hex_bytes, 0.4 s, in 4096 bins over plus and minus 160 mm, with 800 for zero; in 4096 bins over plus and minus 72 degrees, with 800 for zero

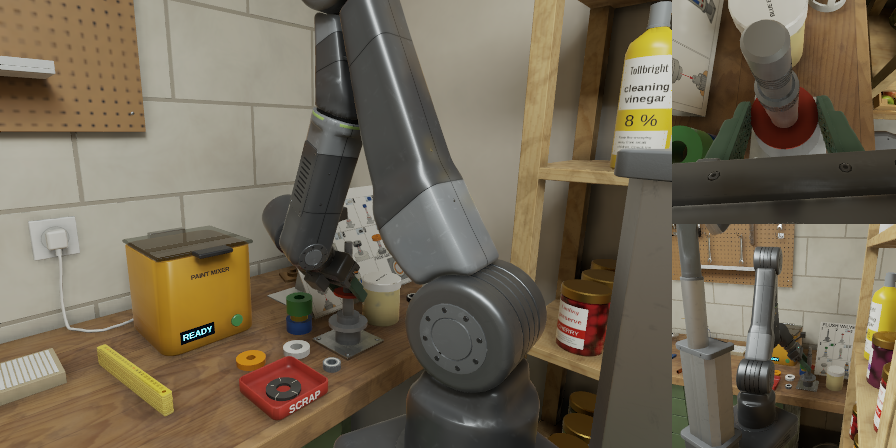R 23 305 775, 44 73 52, 76 0 -64, 56. Base. Camera 417, 0 21 98, 100 0 0

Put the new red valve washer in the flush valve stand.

6D680794C800800800921800800800
